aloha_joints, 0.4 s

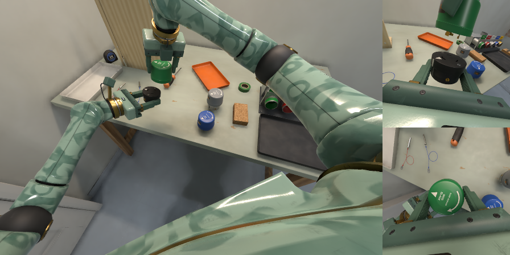R joints 85 23 -59 87 106 -120 102, 595 -96 232, 28 17 -94, -8 -98 -20, 73. L joints 46 17 -41 86 100 -51 143, 574 -37 139, 30 -92 -26, -95 -32 1, 59. Torso joints 296. Camera 149 -26 519, 52 -21 -83, -37 -93 0
[0.801, 0.304, -0.713, 1.499, 1.742, -0.893, 2.504, 0.53, 1.480, 0.395, -1.021, 1.518, 1.857, -2.091, 1.778, 0.66, 0.296]

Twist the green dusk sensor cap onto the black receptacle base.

[0.801, 0.304, -0.713, 1.500, 1.742, -0.893, 2.505, 0.45, 1.474, 0.339, -1.052, 1.537, 1.844, -2.054, 1.859, 0.57, 0.296]
